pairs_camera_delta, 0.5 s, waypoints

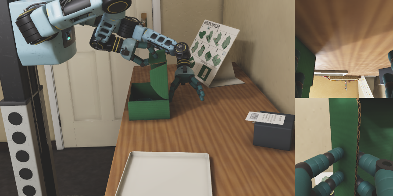R 26 -160 1346, 95 31 11, -32 89 32, 0, tips 19 -7 130, 19 9 132, -19 9 131, -19 -7 130. L 158 -6 1404, 2 88 -47, 100 -4 -2, 112, tips 18 66 131, 19 -66 132, -19 -65 131, -19 66 131. Base. Camera 534, -5 -94 -34

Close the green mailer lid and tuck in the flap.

R: position x=-13 y=+19 z=+7 rotation rx=-0.1 ry=-4.2 rz=+11.8 grip=+58 thumb thumb_x=+0 thumb_y=-35 thumb_z=-1 index index_x=+0 index_y=+35 index_z=-3 middle middle_x=+0 middle_y=+35 middle_z=-3 ring ring_x=+0 ring_y=-36 ring_z=-1 | L: position x=+0 y=+0 z=+0 rotation rx=+0.0 ry=-0.1 rz=+0.1 thumb thumb_x=+0 thumb_y=-1 thumb_z=+0 index index_x=+0 index_y=-6 index_z=-3 middle middle_x=+0 middle_y=-1 middle_z=+0 ring ring_x=+0 ring_y=+1 ring_z=+0 | base forward=+0 left=+0 turn_left=+0.0
